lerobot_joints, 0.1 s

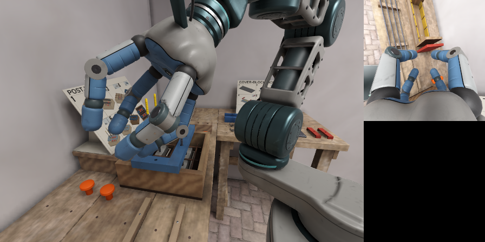R joints 25 -89 -43 131 9 47 92, 384 196 382, 40 58 -71, 80 -59 -3, 53, tips 0 -36 158, 35 0 158, 0 36 158, -35 0 158. Torso joints 598. Base. Camera 235 330 470, 41 -83 -37, -90 -43 -3
{"j1.pos": 24.6, "j2.pos": -89.1, "j3.pos": -42.6, "j4.pos": 131.4, "j5.pos": 9.4, "j6.pos": 46.6, "j7.pos": 92.1, "grip.pos": 33, "thumb_x.pos": 0.0, "thumb_y.pos": -36.3, "thumb_z.pos": 157.6, "index_x.pos": 35.2, "index_y.pos": 0.0, "index_z.pos": 158.0, "middle_x.pos": 0.0, "middle_y.pos": 35.6, "middle_z.pos": 157.9, "ring_x.pos": -35.3, "ring_y.pos": 0.0, "ring_z.pos": 157.6, "t1.pos": 597.5, "forward.pos": 0.0, "left.pos": 0.0, "turn_left.pos": 0.0}

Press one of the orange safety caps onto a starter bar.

{"j1.pos": 23.2, "j2.pos": -84.0, "j3.pos": -37.7, "j4.pos": 135.7, "j5.pos": 12.9, "j6.pos": 37.1, "j7.pos": 94.8, "grip.pos": 35, "thumb_x.pos": 0.0, "thumb_y.pos": -36.8, "thumb_z.pos": 157.5, "index_x.pos": 36.5, "index_y.pos": 0.0, "index_z.pos": 157.9, "middle_x.pos": 0.0, "middle_y.pos": 37.3, "middle_z.pos": 157.8, "ring_x.pos": -36.8, "ring_y.pos": 0.0, "ring_z.pos": 157.5, "t1.pos": 597.5, "forward.pos": 0.0, "left.pos": 0.0, "turn_left.pos": 0.0}
